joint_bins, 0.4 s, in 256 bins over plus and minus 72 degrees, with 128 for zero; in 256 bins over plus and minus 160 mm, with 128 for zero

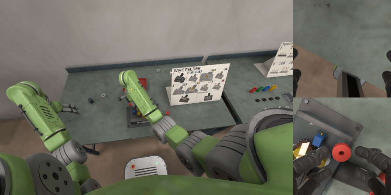R joints -28 17 21 72 125 141 126, 506 30 129, 0 0 -100, 89 47 0, 37, tips 19 -26 147, 18 27 146, -18 25 147, -18 -25 146. L joints 34 -19 80 52 121 147 -154, 419 423 205, 0 0 -100, 49 -87 0, 126, tips 18 74 147, 18 -74 147, -18 -74 147, -18 74 147. Torso joints 848. Base. Head -8 58. Camera 102 -8 830, 52 -8 -85, -14 -99 0

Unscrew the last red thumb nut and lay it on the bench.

127 127 124 135 125 132 168 74 128 128 128 128 128 128 128 128 128 128 128 128 128 128 128 128 128 128 128 255 128 128 128 128 128 128 128 128 128 128 128 128 128 128 128 128 128 128
